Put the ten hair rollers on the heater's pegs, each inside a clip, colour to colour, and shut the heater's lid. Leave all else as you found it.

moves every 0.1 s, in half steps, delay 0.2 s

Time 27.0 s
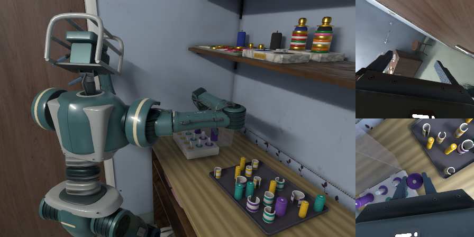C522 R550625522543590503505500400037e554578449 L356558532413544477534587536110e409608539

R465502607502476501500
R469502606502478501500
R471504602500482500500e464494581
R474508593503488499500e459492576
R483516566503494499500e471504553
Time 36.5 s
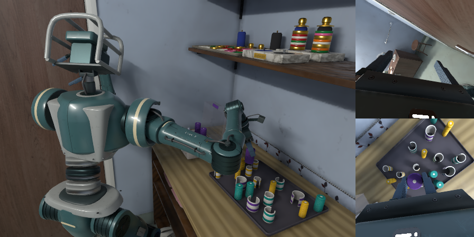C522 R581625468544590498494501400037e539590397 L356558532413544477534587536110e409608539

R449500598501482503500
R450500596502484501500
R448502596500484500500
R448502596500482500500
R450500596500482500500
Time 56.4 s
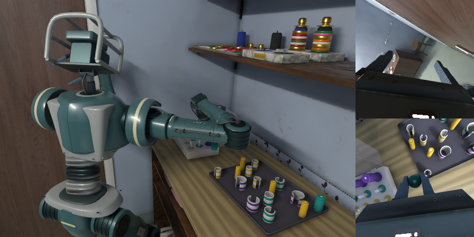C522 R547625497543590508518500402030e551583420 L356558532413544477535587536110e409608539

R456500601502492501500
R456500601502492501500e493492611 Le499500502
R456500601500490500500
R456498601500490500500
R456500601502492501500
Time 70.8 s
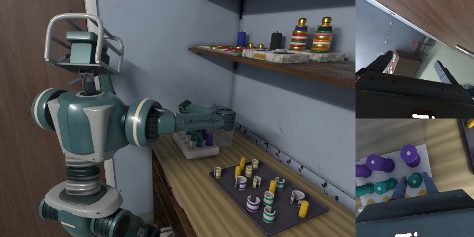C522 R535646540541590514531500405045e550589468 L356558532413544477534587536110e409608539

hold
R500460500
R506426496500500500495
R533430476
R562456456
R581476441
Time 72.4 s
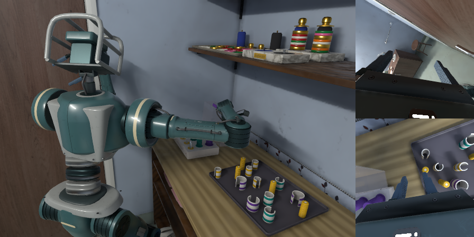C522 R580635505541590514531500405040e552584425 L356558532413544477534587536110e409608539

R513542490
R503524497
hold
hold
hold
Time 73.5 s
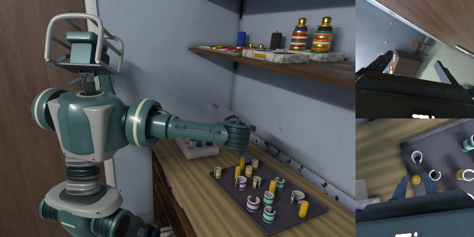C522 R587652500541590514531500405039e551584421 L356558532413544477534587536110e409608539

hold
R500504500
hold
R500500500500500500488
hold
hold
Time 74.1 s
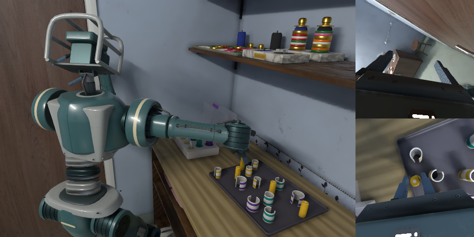C522 R587656501541590514531501405033e552585423 L356558532413544477534587536110e409608539

hold
R500500500500500500495
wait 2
R500484500
R500466500
R500442500
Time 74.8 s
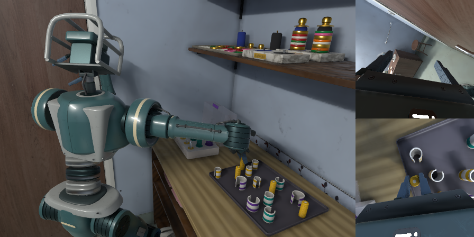C522 R587656500541590514531500405023e552585422 L356558532413544477534587536110e409608539

R499424504
R491412512
R479410520
R458424535
R440442550
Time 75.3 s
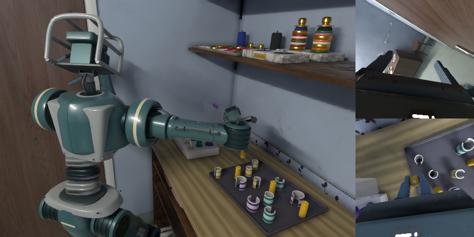C522 R585637502541590514531501405023e551583420 L356558532413544477534587536110e409608539

R429464560
R423478565e512494569 Le500500500
R421490566
R423494566
R421502566
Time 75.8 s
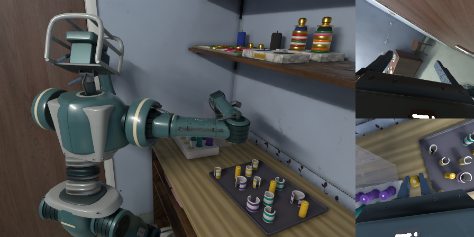C522 R568625517541590514531501405023e554583433 L356558532413544477534587536110e409608539

R422502568
R422500568
R422500568e484494590 Le500502500
R423500566e478494588
R423500566e472496588
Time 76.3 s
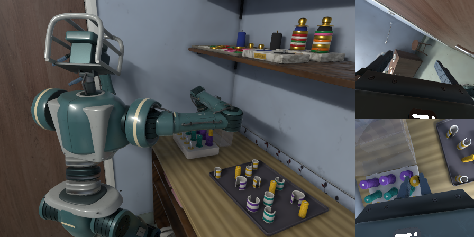C522 R547625535541590514531501405023e553583456 L356558532413544477534587536110e409608539

R422502568e462496592
R424500569
R426498570
R424498569
R424500569
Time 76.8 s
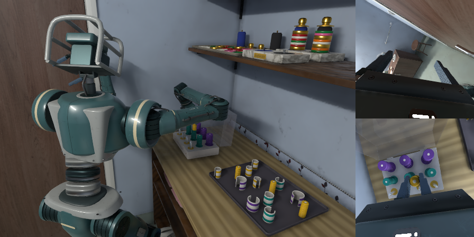C522 R526625554541590514531500405023e545582481 L356558532413544477534587536110e409608540

R426502570
R429506567
R436510559
R456516541
R476520523
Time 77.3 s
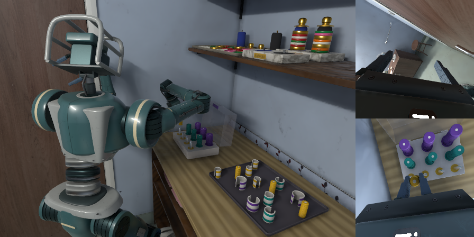C522 R506626572541590513531500405023e528582502 L356558532413544477535587536110e409608540

R490514509
hold
hold
hold
R512506503
R522512504
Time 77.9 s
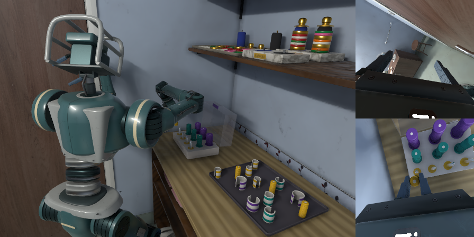C522 R501629577540590514531501405023e521583507 L356558532413544477535587536110e409608540

R526520504
R526524504
R516524504
R506520502
R500518500
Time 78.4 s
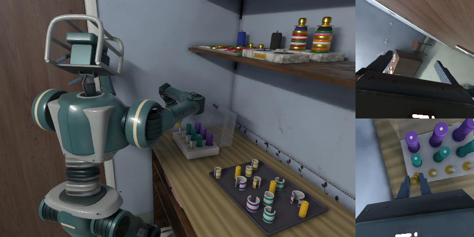C522 R506633577540590514531501405023e523585506 L356558532413544477534587536110e409608540

R498522499
R500532500
R500540500
R500536500
R498528499500500500515
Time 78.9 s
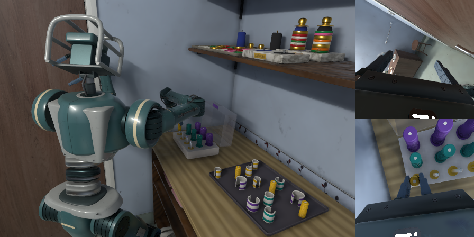C522 R507639578540590514531501405023e523588506 L356558532413544477534587536110e409608540

R500514500
R500504500
hold
hold
hold
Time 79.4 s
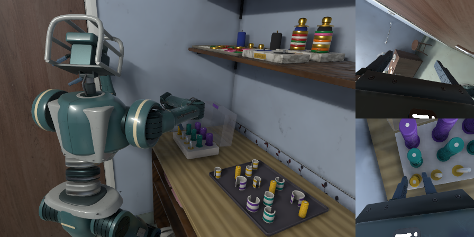C522 R507645578541590514531501405038e522591506 L356558532413544477534587536110e409608540

R500460500
R504426495
R523428468500500500503
R546456438
R558476422500502500500
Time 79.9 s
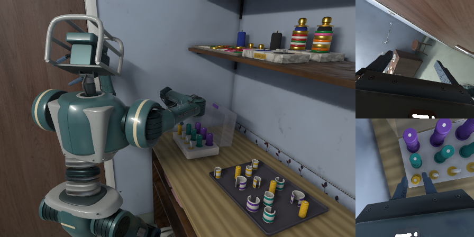C522 R508635577540590514531501405038e523587505 L356558532413544477535587536110e409608540

R561488416500504500500e570488426
R562496413498504499500
R562500413498504499500
R562504413497506501500
R561500414499506502500
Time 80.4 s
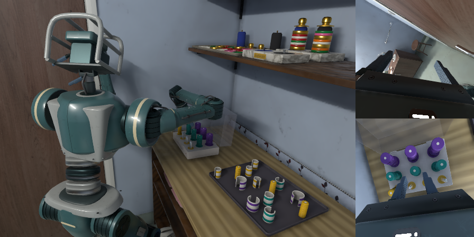C522 R523630555541590514529501404041e541583488 L356558532413544477534587536110e409608539

R561500414500506500500
R561500414498506499500
R563500415498506499500
R563500415500506500500
R561500414500506500500
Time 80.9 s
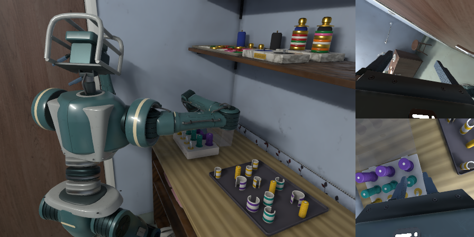C522 R540631531542590511524501403041e552584462 L356558532413544477534587536110e409608539

R561500414498506499500
R561500414498506499500
R563500415500504500500
R563502415500504500500
R561506414500506500500
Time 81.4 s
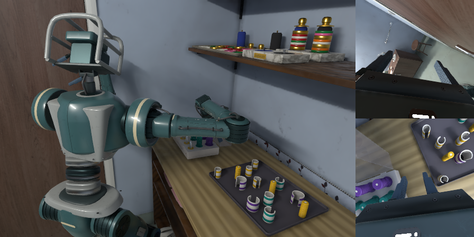C522 R557631508542590509519501402041e554584434 L356558532413544477534587536110e409608539

R561516416500506500500e470498413
R559526420500504500500e469500421
R550542432500504500500e472502435
R538554446
R521552468
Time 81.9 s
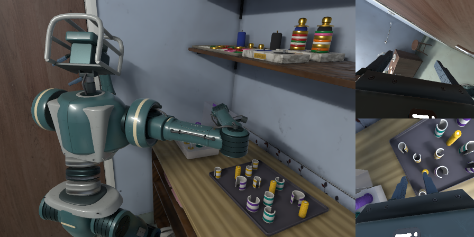C522 R573635485543590507515501401041e546583409 L356558532413544477534587536110e409608539

R510540487
R501522496
hold
hold
R500500500
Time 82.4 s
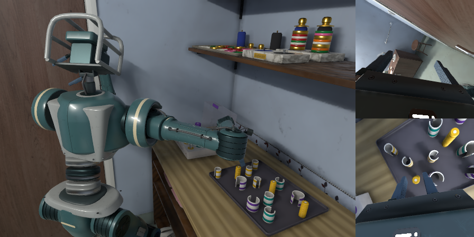C522 R577646479543590507515501401041e543582403 L356558532413544477534587536110e409608539

R500502500
R500512500
R499524502
R499536502
R499542502500500500492
R500536500
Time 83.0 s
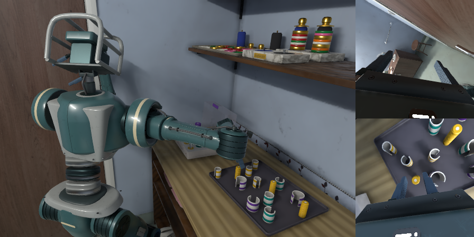C522 R577649480543590507515501401041e544582403 L356558532413544477534587536110e409608539

R500526500
R498514499
hold
hold
R500500500500500500487
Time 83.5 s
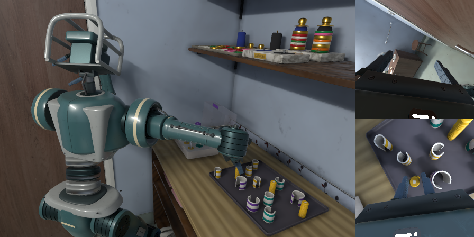C522 R577656480543590507515501401033e545582406 L356558532413544477534587536110e409608539

hold
hold
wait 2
R499500502500500500496
hold
hold
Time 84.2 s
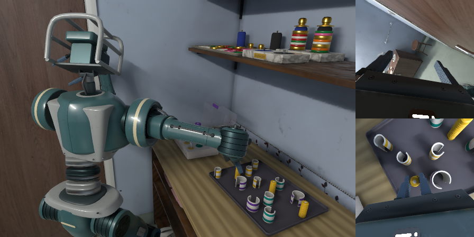C522 R577656480543590507514501401023e545582406 L356558532413544477534587536110e409608539

hold
R502484501
R502466501
R500442500
R499424502e491504484
R491412512e496508494
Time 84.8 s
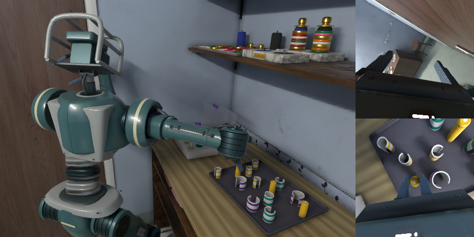C522 R577653480543590507515501401023e545582405 L356558532413544477534587536110e409608539

R480410524e508510514
R461422545498498499500
R446442562498496499500
R437464572500496500500
R433480577500496500500
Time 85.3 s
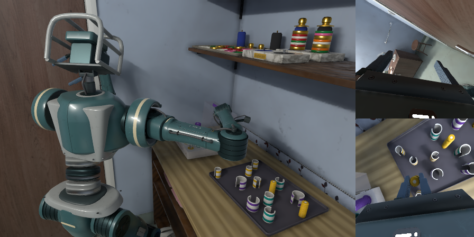C522 R572631485543590507515501401023e545584407 L356558532413544477534587536110e409608539

R430490580500494500500
R430498580499494502500
R428502579499494502500
R428502579500494500500
R428500579502494501500
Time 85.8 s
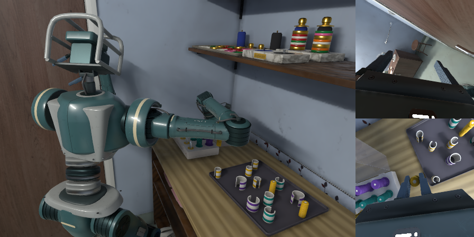C522 R554625506542590509520500402023e553583430 L356558532413544477535587536110e409608539

R430500580502494501500e492494604 Le500502500
R430500580500494500500
R430498580500494500500
R428500579502494501500
R430500580502494501500
